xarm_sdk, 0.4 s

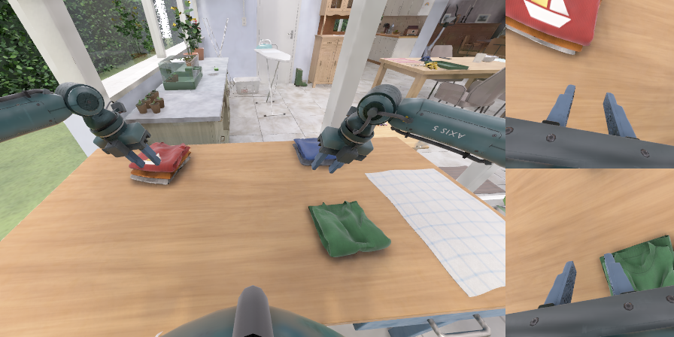R 524 -200 978, 27 20 -94, -4 -98 -21, 42. L 546 303 978, 25 -21 -94, -5 -98 21, 42. Base. Head 0 39. Camera 115 0 1304, 78 0 -63, 0 -100 0
right.set_servo_cartesian([524.3, -199.8, 978.0, -167.2, -14.9, -5.4])
right.set_gripper_position(322)
left.set_servo_cartesian([545.9, 303.3, 978.4, 167.5, -14.8, 0.5])
left.set_gripper_position(324)
base.move(0.0, 0.0, 0.0)
head.move(0.1, 39.1)

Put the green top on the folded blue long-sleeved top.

right.set_servo_cartesian([524.3, -199.7, 978.0, -167.2, -14.9, -5.4])
left.set_servo_cartesian([546.0, 303.4, 978.3, 167.5, -14.8, 0.5])
base.move(0.2, -68.7, 0.7)
head.move(0.1, 39.2)
